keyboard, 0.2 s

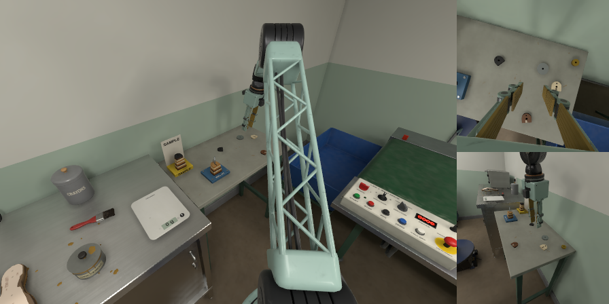R 127 630 1123, -14 99 9, 65 2 76, 58. Camera 779, 0 60 80, 100 0 0

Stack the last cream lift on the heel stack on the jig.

> d26 f20 w40 i1 q1 j1
